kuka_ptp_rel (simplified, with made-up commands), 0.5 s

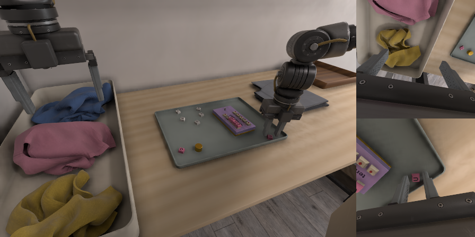R joints 99 92 -118 122 -74 -10 -11, 282 -540 28, 0 0 -100, -77 -64 0, 29. L joints 120 -11 -116 70 -70 38 150, 550 -35 252, 0 0 -100, -36 -93 0, 110. Torso joints 691. Camera 192 21 423, 56 -58 -59, -71 -70 1

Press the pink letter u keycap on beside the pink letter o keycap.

R: PTP_REL {A1 -1.08, A2 -0.49, A3 -0.82, A4 -0.63, A5 1.85, A6 -0.64, A7 -0.43}
R: GRIP(0.1)
L: PTP_REL {A1 -0.01, A2 -0.02, A3 -0.03, A4 -0.05, A5 0.01, A6 0.02, A7 -0.03}
